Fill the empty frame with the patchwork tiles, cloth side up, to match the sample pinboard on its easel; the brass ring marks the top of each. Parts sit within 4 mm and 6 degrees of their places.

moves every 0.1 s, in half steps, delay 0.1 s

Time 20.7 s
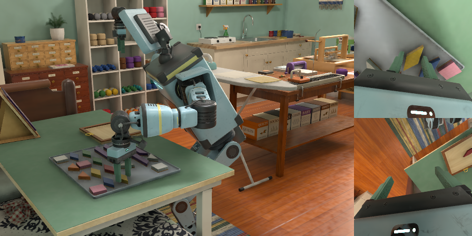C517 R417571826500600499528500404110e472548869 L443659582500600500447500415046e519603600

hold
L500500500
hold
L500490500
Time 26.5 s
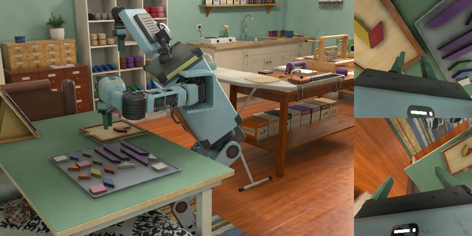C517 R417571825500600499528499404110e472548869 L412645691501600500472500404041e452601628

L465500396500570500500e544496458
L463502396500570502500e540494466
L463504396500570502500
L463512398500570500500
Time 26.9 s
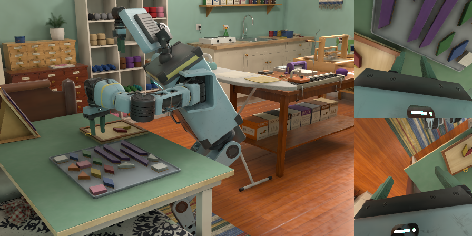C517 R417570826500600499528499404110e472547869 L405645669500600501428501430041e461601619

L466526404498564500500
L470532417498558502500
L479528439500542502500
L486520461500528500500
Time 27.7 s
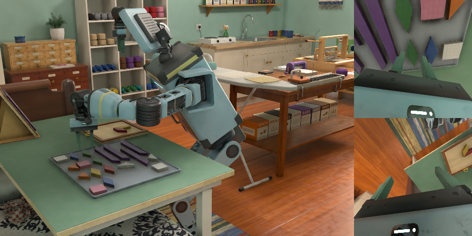C517 R417571826500600499528499404110e472547869 L396652646501600500403501477041e467604615

L500514500
L500528500500502500500
L500534500
L500530500
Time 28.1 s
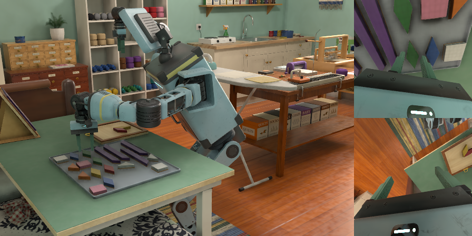C517 R417571826500600499528500404110e472547869 L396656646500600500402500478041e467605615

L500518500
Le502496498
hold
hold
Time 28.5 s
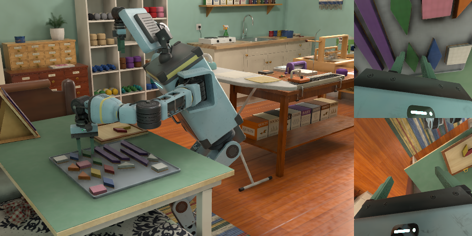C517 R417571826500600499528500404110e472547869 L396659646500600500402500478041e467607615

L500498500500500500487
hold
L500500500
hold
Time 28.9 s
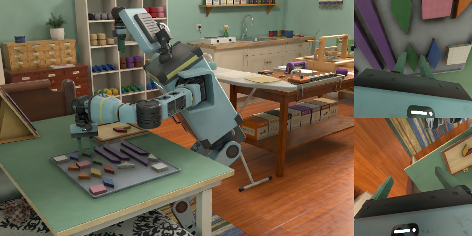C517 R417571826500600499528500404110e472547869 L396659646500600500402500478033e467606615

L500498500
L500482500
L502464502500500502496
L505460518500504502500
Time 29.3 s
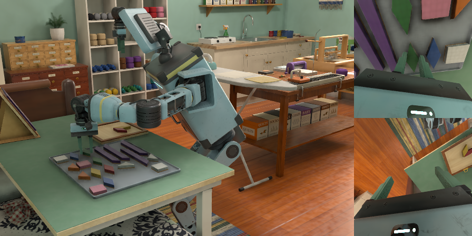C517 R417571825500600499528500404110e472547869 L396657646500600500402500478031e467606615

L512462541500508500500
L521456573500512498500
L528452597500514498500e473478519
L531470612500518500500e467482525
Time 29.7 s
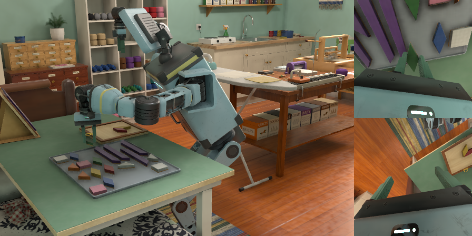C517 R417571825500600499528500404110e472547869 L400647657500600500401500485030e465603615

L533490616500518500500
L535500618500518498500
L533500618500520498500
L533502620502520500500
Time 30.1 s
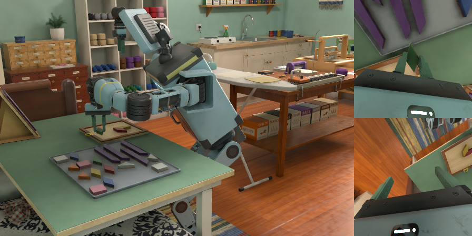C517 R417570825500600499528500404110e472548869 L407645682500600499400500498030e457601622

L533504618502518500500e449498560
L531518606500516500500
L526530589500516500500
L519530565502512500500
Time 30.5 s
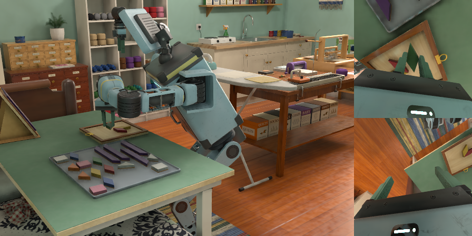C517 R417571826500600499528500404110e472547869 L414647706500600499401500512030e446601635

L512520543502506500500
L505510520
L502504506
hold
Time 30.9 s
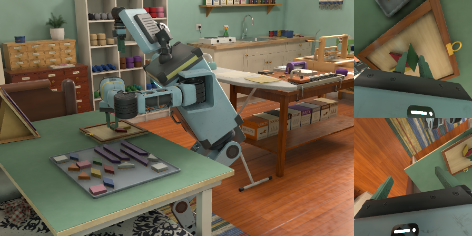C517 R417571826500600499528500404110e472547869 L416651714500600500401500516030e442604641

hold
L498506498500502500500
L496514498
L496518498
L500518500
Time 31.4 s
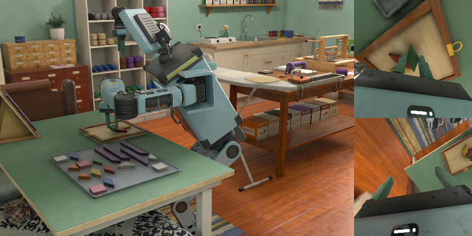C517 R417571826500600499528499404110e472548869 L416652714500600500401500517030e442605641

L504520502
L508520506
L506514504
hold
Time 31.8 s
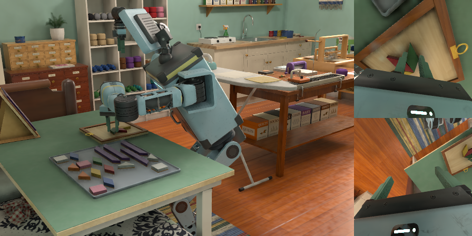C517 R417571826500600499528499404110e472548869 L416657714500600500401500517030e442607641

hold
L500502500500500498510
hold
hold
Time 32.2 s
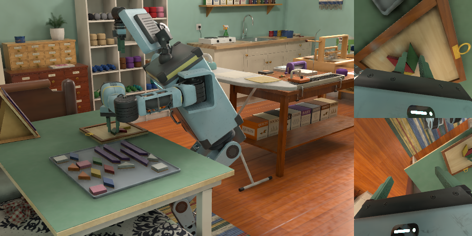C517 R417571826500600499528499404110e472548869 L416657714500600500401500517038e442608641

hold
L500490500
L500474500
L500464490
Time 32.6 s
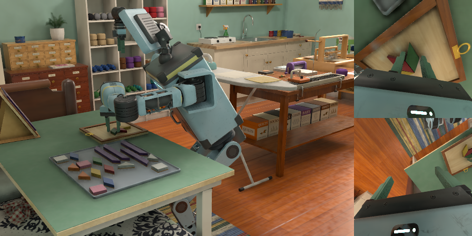C517 R417571825500600499528499404110e472548869 L416656714501600500401501517040e442608642

L503464470500498500500
L505464440500496500500e530474451
L508462408500494500500
L511466388500490500500
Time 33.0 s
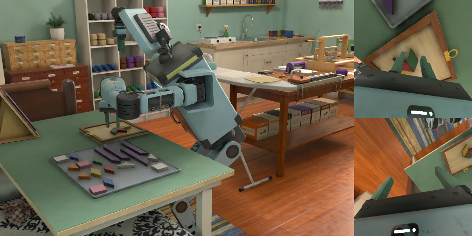C517 R417570826500600499528499404110e472547869 L417648705500600500401500515040e445603636

L513484380500490500500
L513496378500490500500
L512502376498490500500e589498426
L512500376498490500500e589494438
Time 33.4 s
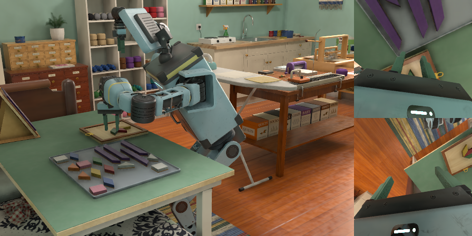C517 R417571826500600499528499404110e472547869 L420645679500600501400500507040e462602618

L512498376500490500500e588498448
L514500376500490498500e586500456
L514502376498490498500e582498464
L511500378498490500500
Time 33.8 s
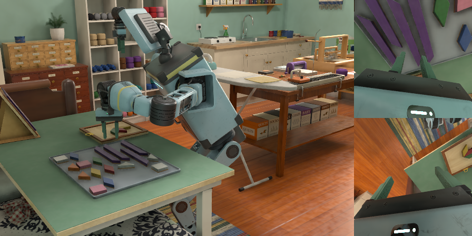C517 R417571825500600499528499404110e472547869 L423645652501600501400501500040e481601607

L511498378500490500500
L512500376500490500500
L512500376498490500500
L511500378498490500500
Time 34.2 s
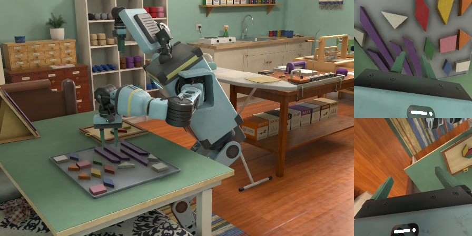C517 R417571826500600499528499404110e472547869 L425645629500600501400500493040e496601602

L511500378498490502500e536492494
L511504378500490502500
L511506378500490500500
L511516386498490500500
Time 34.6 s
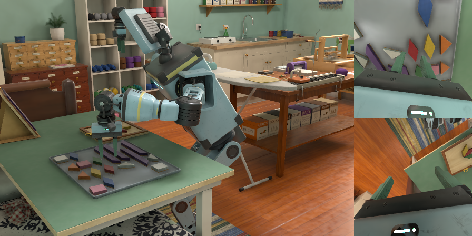C517 R417571826500600499528499404110e472548869 L428645599500600501401500485040e504600600

L509530396498490500500
L508534418498492500500
L505526444
L501514470498498500500
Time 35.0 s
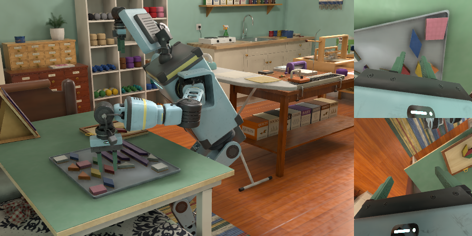C517 R417570825500600499528499404110e472547869 L430651579500600500402500478040e504602600

L498506490
hold
hold
L500500500
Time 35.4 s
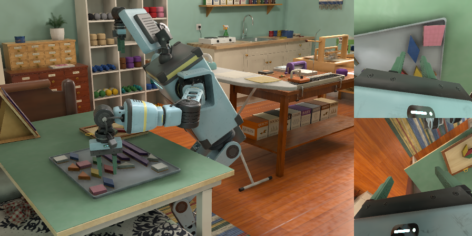C517 R417571826500600499528499404110e472547869 L430652576500600500402500478040e504602600

L500508500500500500506
L500522500
L500532500
L500534498
L500524500
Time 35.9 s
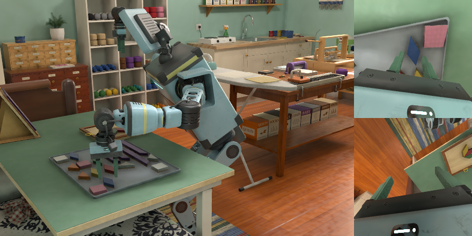C517 R417571826500600499528499404110e472547869 L430656576500600500402500478046e504604600

hold
hold
hold
L500500500500500500482
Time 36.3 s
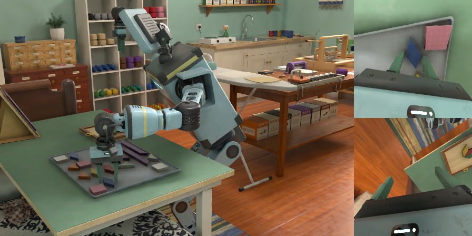C517 R417571826500600499528499404110e472547869 L430659576500600500402500478046e504604600

hold
hold
hold
L500490500
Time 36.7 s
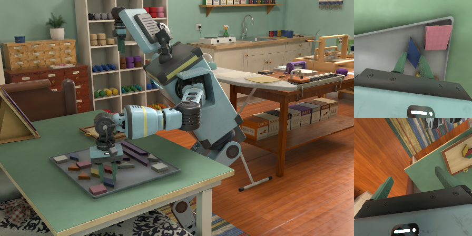C517 R417571826500600499528500404110e472547869 L430659576500600500402500478033e504604600

L500472500e502488500
L498460510500496500495e504482500
L495462530500488500500
L491462560500476500500
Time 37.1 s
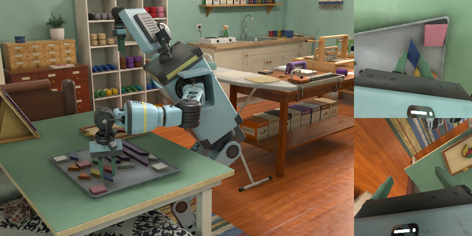C517 R417570825500600499528500404110e472547869 L430653578500600500403500476031e504602600

L484454589500464500500
L481458611502456500500
L478478623502452500500
L478496627502450500500e470500505
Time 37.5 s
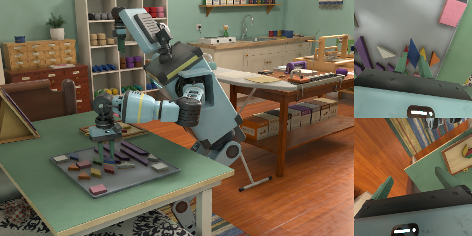C517 R417571826500600499528500404110e472547869 L427645598499600499413499450030e504601600

L478502627502448498500e462496506
L476500627502448500500
L478500625500450500500
L478500627502450500500
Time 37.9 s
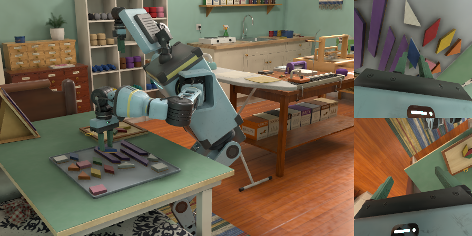C517 R417571826500600499528500404110e472547869 L422645625500600499438499421030e496601602

L478502627502448500500
L478502625502448500500e423498531
L478500625500448500500e416496538
L476498625500448500500e414498546
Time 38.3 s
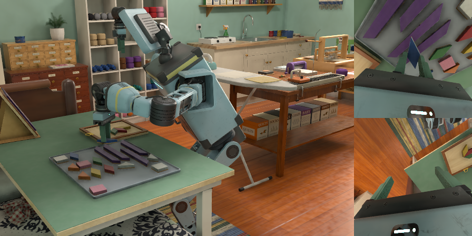C517 R417570825500600499528500404110e472547869 L417645652500600500472500404030e481601607

L478500625502450500500e411500556
L478500625502450500500e415498560
L478502625502448500500e417498568
L478500625500448502500
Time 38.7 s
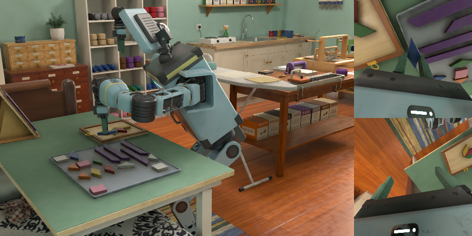C517 R417571825500600500528500404110e472547869 L412645679501600500509500400030e462601618

L478500625500448502500
L479510617502452500500
L481526605502456500500
L486532583500466502500e461510564
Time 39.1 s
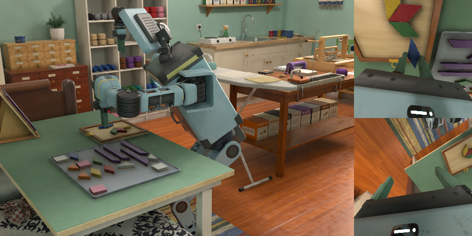C517 R417571826500600499528500404110e472547869 L408646705501600500545500411030e445601636

L491526558500476502500
L495514532502486500500
hold
hold
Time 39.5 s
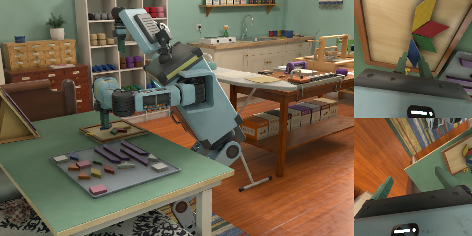C517 R417571826500600499528500404110e472547869 L406651716501600500558500419030e439603647

hold
hold
L498506500
L496514500500502500500
L498518500
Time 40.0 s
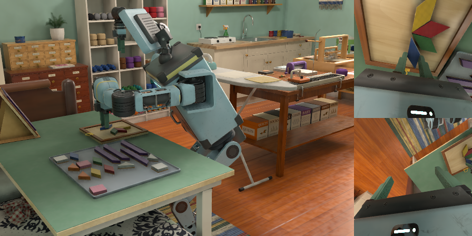C517 R417571826500600499528500404110e472547869 L406651716501600500558500419030e439604647

L500518500
L504520500
L506522500
L506514498
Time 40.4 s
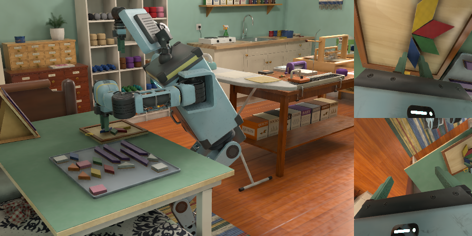C517 R417571826500600499528499404110e472548869 L406655716500600500557500418030e439606647

hold
hold
hold
L502506500498500500511
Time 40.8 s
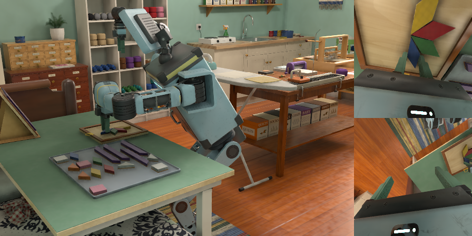C517 R417571826500600499528499404110e472548869 L406656716500600501558501418030e440607646

hold
hold
hold
L500490498
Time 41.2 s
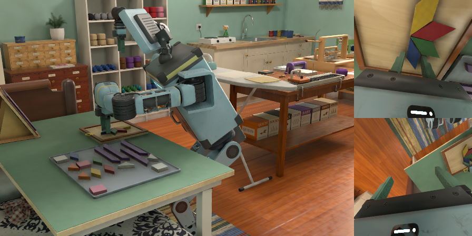C517 R417571826500600499528499404110e472548869 L407657716500600500558500418041e439607647

L500474498
L501464488500506500500
L501462468500516500500
L503462436500530500500
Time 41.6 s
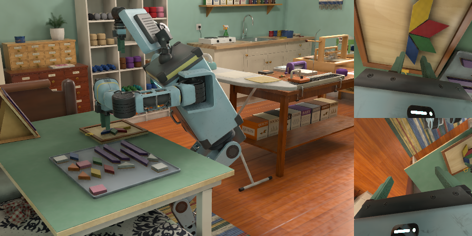C517 R417571826500600499528499404110e472547869 L407652714500600500555500416041e440605646

L506462404500544500500e543476428
L509470382500556500500e560480413
L510484372500560500500e568492415
L510496370500562498500e576502417
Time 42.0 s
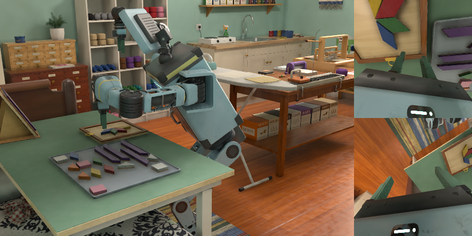C517 R417571826500600499528499404110e472547869 L408645696499600500528500404041e449601631

L510500368498562498500e577502427
L510500368498562500500e579502435
L508500368500564500500e577500445
L508502368500564500500e574500453
